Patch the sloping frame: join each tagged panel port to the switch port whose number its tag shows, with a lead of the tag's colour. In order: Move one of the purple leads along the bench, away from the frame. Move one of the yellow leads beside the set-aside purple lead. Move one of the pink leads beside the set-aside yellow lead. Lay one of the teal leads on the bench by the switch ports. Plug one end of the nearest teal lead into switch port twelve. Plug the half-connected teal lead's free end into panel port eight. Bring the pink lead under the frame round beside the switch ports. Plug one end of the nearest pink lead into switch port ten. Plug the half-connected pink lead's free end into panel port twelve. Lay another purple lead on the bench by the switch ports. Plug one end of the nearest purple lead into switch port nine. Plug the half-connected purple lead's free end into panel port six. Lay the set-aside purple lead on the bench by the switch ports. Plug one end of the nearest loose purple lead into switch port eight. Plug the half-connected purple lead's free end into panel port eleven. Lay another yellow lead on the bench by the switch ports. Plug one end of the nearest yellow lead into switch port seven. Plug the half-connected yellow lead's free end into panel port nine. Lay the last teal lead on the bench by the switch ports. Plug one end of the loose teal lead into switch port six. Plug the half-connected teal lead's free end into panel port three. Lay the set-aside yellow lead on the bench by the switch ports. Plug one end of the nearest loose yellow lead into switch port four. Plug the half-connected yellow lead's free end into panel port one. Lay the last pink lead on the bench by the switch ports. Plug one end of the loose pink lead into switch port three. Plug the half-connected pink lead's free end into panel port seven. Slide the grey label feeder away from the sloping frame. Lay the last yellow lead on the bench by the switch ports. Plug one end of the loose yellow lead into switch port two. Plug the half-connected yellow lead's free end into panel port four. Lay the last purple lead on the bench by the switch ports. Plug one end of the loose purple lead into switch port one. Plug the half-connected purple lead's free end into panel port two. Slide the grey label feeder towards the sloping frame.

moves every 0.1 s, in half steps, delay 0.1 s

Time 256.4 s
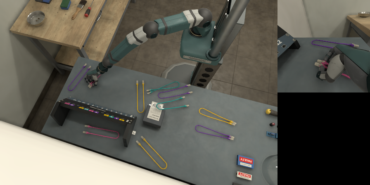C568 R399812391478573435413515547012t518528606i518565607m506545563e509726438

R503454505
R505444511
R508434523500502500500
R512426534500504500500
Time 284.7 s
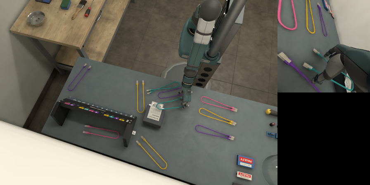C568 R557803355466594499520506402057t516498625i515596625m506543574e574669415

R517500499497486508500
R526502499495478513500
R528504498494474516500
R523512498495480513500
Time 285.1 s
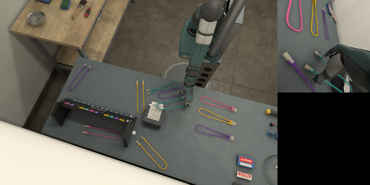C568 R560803354460591493530506405060t516496625i515598625m506543574e575669414

R515520499497488508500
R506522499
R502520499t500504500i500496500
R500514500t500503501i500495501
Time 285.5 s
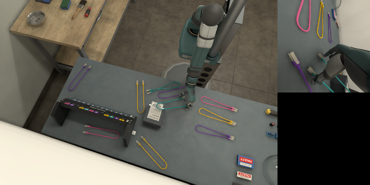C568 R562807354456589488537506407060t516496625i515598625m506543574e577672411

Rt500503500i500497500
Rt500503500i500496500
Rt500501499i500498499
Rt500502499i500498499
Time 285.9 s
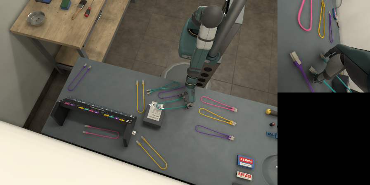C568 R562808354456589488537506407053t516500625i515592626m506543574e576673409

Rt499502500
Rt500503500i500495500
Ri500497497
R500504500t500504497i500497496
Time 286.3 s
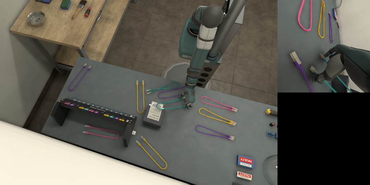C568 R562808354456589488537506407049t515502625i515589625m506543574e576673409

R498506501t500504495i500497492
R497508499t499505492i499497493
R495510498i499496492
R495510498t500505491i500496493
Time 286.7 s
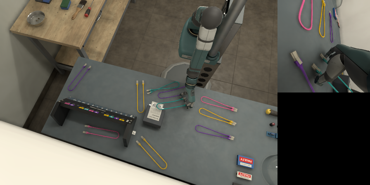C568 R562810354456589488537506407041t515508619i515584617m506543574e576674408

R496510500500502500500t500505491i501495492
R496510500t500505492i501495495
R496508500t501505494i501496497
R497506499t501504497i501496499
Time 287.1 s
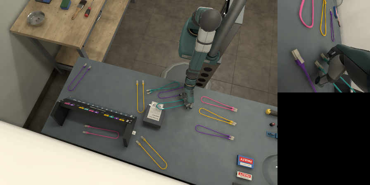C568 R561812353456589488536506407032t515514609i516578608m506543574e575676407

R498504501t501505498
Rt500505499i500495500
R500500500t500505500i500495500
Ri500495500
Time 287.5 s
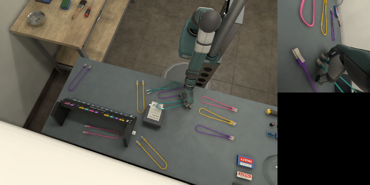C568 R561813353456589488536506407024t516519606i517573608m506543574e575677406

Rt501503500i501495500
Ri501495500
Ri501495500
Rt500503500i500495500
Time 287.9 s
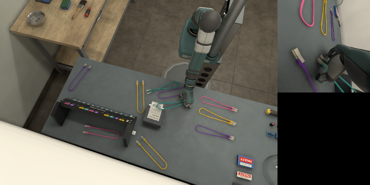C568 R561813353456589488536506407017t517523606i518567608m506543574e575677406

Rt500504500i500495500
Rt500504500i500495500
Rt500500499i500499499
Rt500502499i500497498m500500499
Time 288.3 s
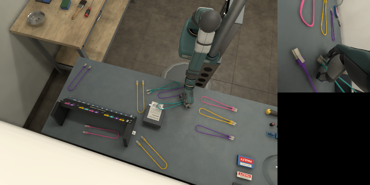C568 R561813353456589488536506407013t517526607i518563608m506543574e575677406

R500498500t500505498i501495497m500500497
R500488500t501506498i501494497
R500472500m500500497
R501456502t501506498i502492497m500500497
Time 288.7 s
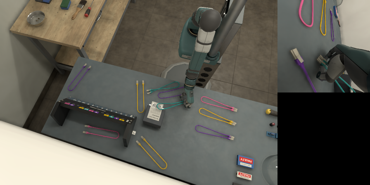C568 R561811353456589488536506407011t517528606i518563607m506543571e575676407

R501444502m500500497
R499428503m500500497
R500414504m500500497
R501402506m500500497
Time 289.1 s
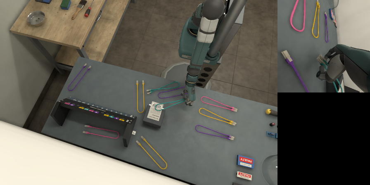C568 R561798353456589488536506407010t518528606i519564608m506543568e577668416

R503392505m500500497
R500384504m500500497
R499380503m500501498
R498378501m500501498
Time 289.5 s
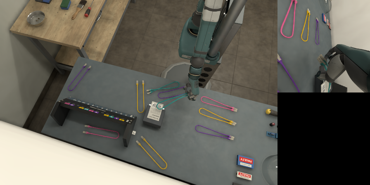C568 R561775354456589488536505407010t518529607i519564608m506543564e581656436

R498378501m500501499
R498388501m500501499
R498404501
R500420500
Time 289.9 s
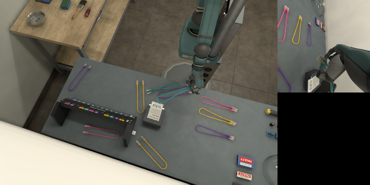C568 R561751355456589488536505407011t518529607i519564608m506545563e585651456

R500434500
R498452501
R497466499
R497482499
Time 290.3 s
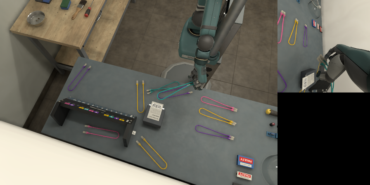C568 R561739355456589488536506407011t518529607i519564608m506545563e587650464

hold
hold
hold
hold
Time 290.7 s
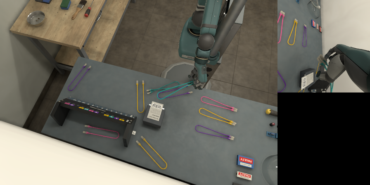C568 R561737355456589488536506407011t518529607i519564608m506545563e587650465

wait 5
R489500505499506498500
R476502509498512496500
R461504516497520493500
R448506520496526491500
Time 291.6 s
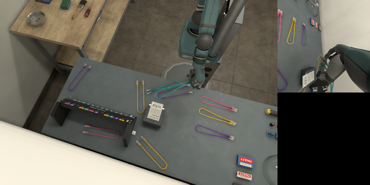C568 R559737356456589489533505406011t518529607i519564608m506545563e587650465

R433506527495534489500
R418508532494540487500
R405510538492546484500
R396510542491550485500
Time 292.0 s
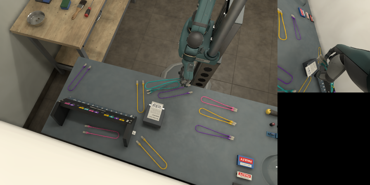C568 R544739362464593496507499400011t518529607i519564608m506545563e587650466

R389510546488552484500
R386512549488552484500
R386512549487552486500
R386512549487552486500
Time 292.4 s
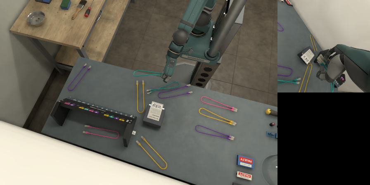C568 R523742370475597500469492405011t518529607i519564608m506545563e586650464

R386512549485552487500
R387512551485550487500
R388512553483548488500
R388512553483548488500
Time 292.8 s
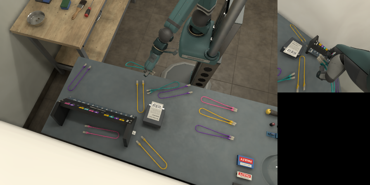C568 R502744379485599497437488424011t518529607i519564608m506545563e580651459

R388512553482546491500
R388512553482546491500
R390512552482544491500
R390512554481544491500
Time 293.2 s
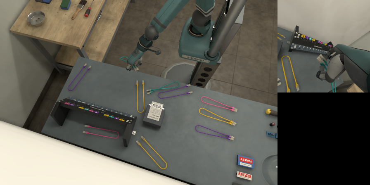C568 R480747388491599488414486450011t518529607i519564608m506545563e571653455

R390514554481542493500
R392514553480540494500
R392514553480540494500
R394512552480538494500
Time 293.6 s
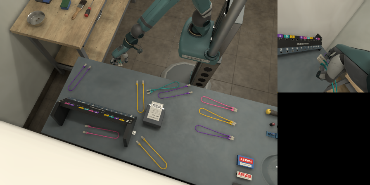C568 R458750397492597476403487480011t518529607i519564608m506545563e558657452

R394512552480538494500
R392514553478536495500
R392516553479536497500
R394514552479534497500
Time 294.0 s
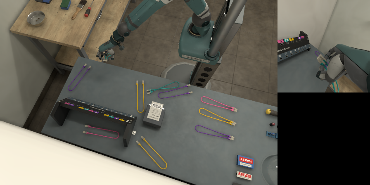C568 R436752406489593465401491508011t518529607i519564608m506545563e545663451

R396514551479534497500
R397516549477532498500
R404530541479528499500
R417550526482522500500
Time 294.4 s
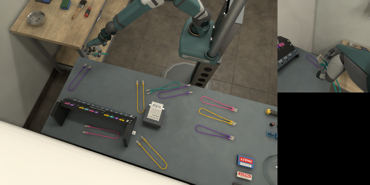C568 R417755414483588455404497529011t518529607i519564608m506545563e531673452

R444572502489512501500
R467588478496502502500
R482592462499496503500
R484590457501494502500
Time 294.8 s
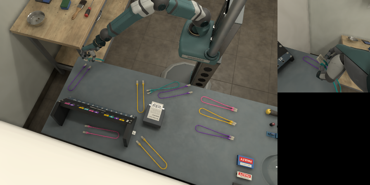C568 R404771414480584450407500538011t518529607i519564608m506545563e520686451

R484584452500494500500
R482580447500494500500
R481574441500492500500
R481570441501492502500
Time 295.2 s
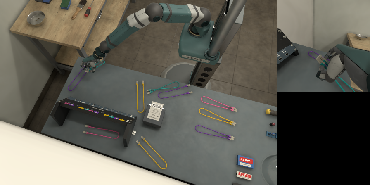C568 R401786405482584449406500534011t518529607i519564608m506545563e513700445

R481568441499492503500
R482566442498494501500
R483562450498494501500
R488554459
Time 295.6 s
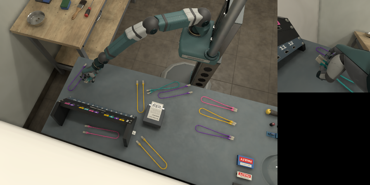C568 R397802391485584448404500528011t518529607i519564608m506545563e508718440

R491544471
R492534479500498500500
R495530485
R497524488501498502500
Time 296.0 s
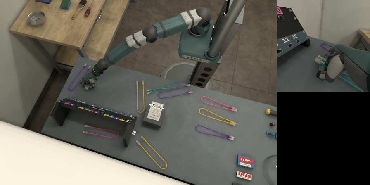C568 R395811385486584448403500526011t518529606i519564608m506545563e508734437

R498514492
R498504496
hold
hold
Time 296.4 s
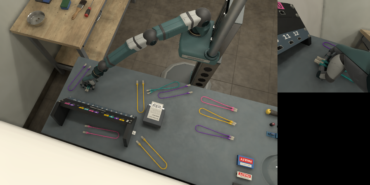C568 R395813384486584448403500525011t518529607i519564608m506545563e508740436

hold
Rt500503499i500494498
Rt500501500i500498500
Rt500498500i500501500
Rt499496500i500503500
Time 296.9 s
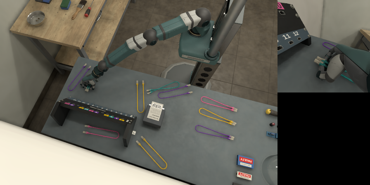C568 R394813384486584448403500525011t518528607i518564609m506545563e508740436

Rt499494500i500507499m500500501
Rt499492501i499509499m500499505
Rt499492501i499507499m500499506
Rt498494499i498502499m500500506
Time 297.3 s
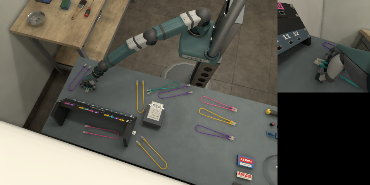C568 R394813384486584448403500525020t518523607i518570608m506545564e508740436

R501498502i499499500m500500506
R502486508498502501500m500500505
R502476514495504503500t499500499m500499504
R504474522486512507500t501503500
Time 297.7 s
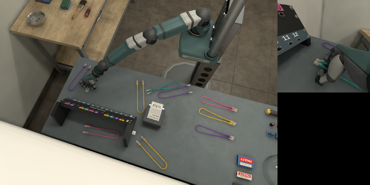C568 R395812384486584447403500526026t516518606i517572608m506544572e508738436

R505480529476518511500t501504500
R503484534469522514500m500500501
R504486536464524517500
R504488538460524519500
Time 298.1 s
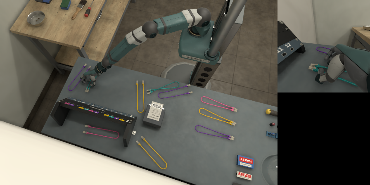C568 R395807390471571436408497539022t517521606i517572608m506543574e508726439

R504490538460522519500
R501490535462520518500
R501492530465516514500
R500494524474512510500
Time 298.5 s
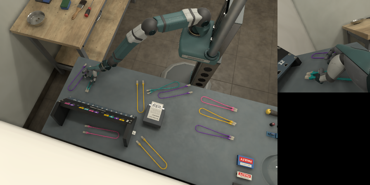C568 R395804397453547425415499553021t517521606i517572608m506543574e507723441

R501494517482508509500
hold
hold
hold
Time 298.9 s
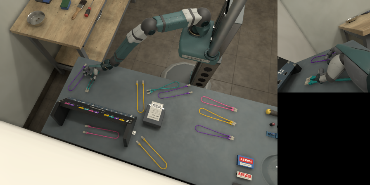C568 R395802400447536423418502557021t517521606i517572608m506543574e506724443

R500500500500500500500
Rt500499502i499502503
Rt501493510i498510512
Rt503482517i498523517
Rt500472515i499529512
R500500500t498473507i501519505
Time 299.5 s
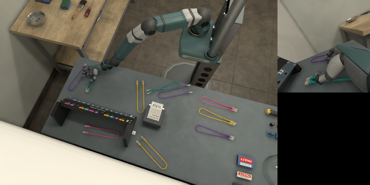C568 R394802400447536423418502557034t518515616i514583620m506543574e506724443

Rt498484501i501510499
Rt498493499i501504499
Rt498497499
Rt499499500
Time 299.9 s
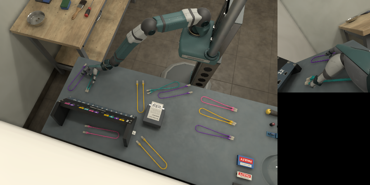C568 R394803400447536423418502557071t516489623i515606624m506543574e506724443

Rt500504501i500495501
R500488500t500516501i500488502
R500470500t500513501i500484501
R510450498t500512500i500486500
R526436494500498500500t500505499i500488500
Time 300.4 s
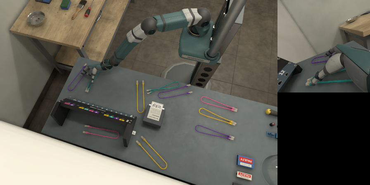C568 R394800400447536423418502557056t515498625i515595625m506543574e507722443

R560450487500496500500t500503498i500487500
R596480479500492500500t500509499i500487500
R620504472500490500500t500511500i500488500
R628510471500490500500t500512500i500488500
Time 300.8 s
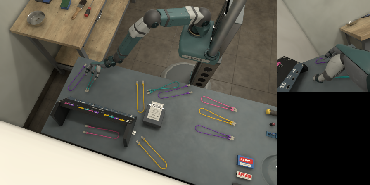C568 R406791398449536422416502555040t515506624i515579625m506543574e511707442

R631512469500488500500t500511500i500491500
R630512467500488500500t500510500i500496500
R630512465500486500500t500510500i500497500
R631512465500486500500t500499500
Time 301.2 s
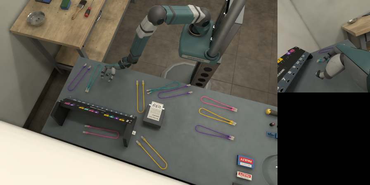C568 R429793394455536418413501549022t515518624i515568625m506543574e517697438

R632512466500484500500t500502499i500492499m500500498
R630512467499484498500t500504500i500499500m499500500
R629510468499482498500t500506499i500497499m500500499
R626510467500482500500t500500501i500503500m500500501
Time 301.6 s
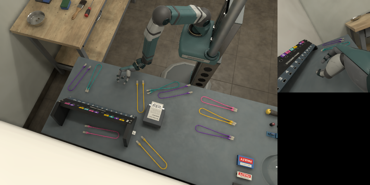C568 R460795387464536414408501539014t515524624i516563625m506543573e523693432

R614510470500482500500t500501500i500499500
R598510474500484500500t500505499i500495499m500500499
R574508478498488501500t500502500i500501501m500500501
R552506484498490501500
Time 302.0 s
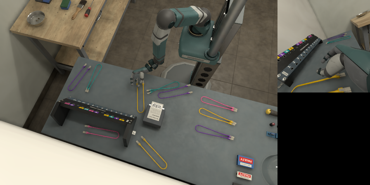C568 R483797382474536410404501528011t515527624i516563625m506543574e527692425

R531504490i499505501m500500501
hold
R504500498
hold
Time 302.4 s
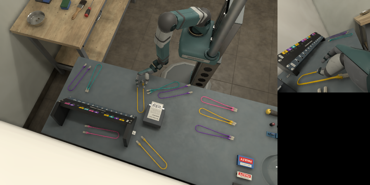C568 R490798380478536409403501524012t515528624i515565626m506543575e529693422

hold
B503500500
B511500500
B521500500
B531500500
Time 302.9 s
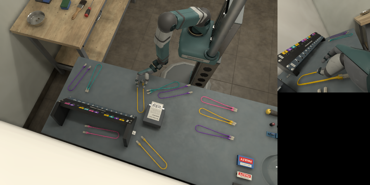C568 R490797380478536409403501524012t515527624i515566625m506543575e527693422

B540500500
B548500500
B555500500
B562500500
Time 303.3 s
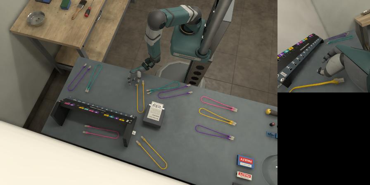C568 R474797385478536409403501524012t515527624i515566625m506543575e512693427

B566500501
B570500501
B571500500
B573500500
